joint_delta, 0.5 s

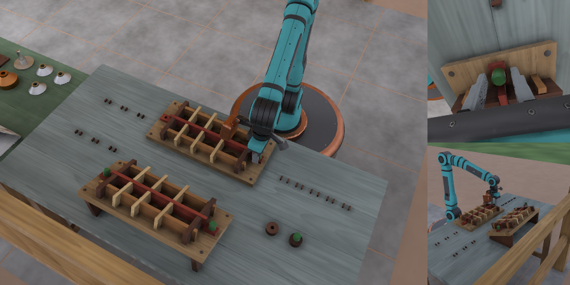R joints -25 -6 115 0 71 98, 529 217 53, 0 0 -100, 96 29 0, 39. Camera 1168 652 1175, -41 -42 -81, -71 70 0

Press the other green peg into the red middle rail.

R450554399500547550507
